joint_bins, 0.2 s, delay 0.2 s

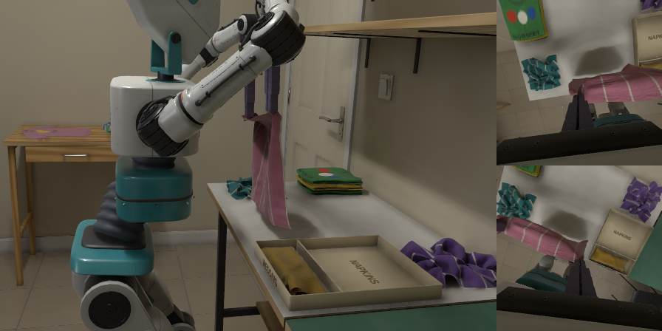R joints 134 25 -86 97 -49 105 -116, 334 -77 363, 4 0 -100, 25 -97 1, 2. L joints 130 43 -88 112 127 -104 73, 335 165 312, 3 0 -100, -1 -100 0, 2. Torso joints 303. Base. Camera -30 -1318 513, 23 94 -23, 97 -23 5

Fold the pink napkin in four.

128 128 128 128 128 128 128 0 128 128 128 128 128 128 128 0 128 128 128 128
